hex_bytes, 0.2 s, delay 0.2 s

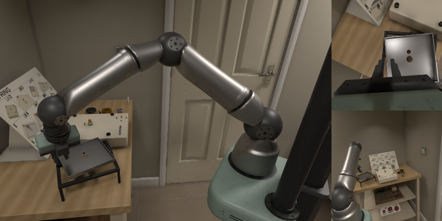R -326 462 554, -24 92 31, 80 0 60, 21. Base. Camera 582, 2 45 89, 100 -4 0

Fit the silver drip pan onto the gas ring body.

7FF7FA81D800800800CE2800800800
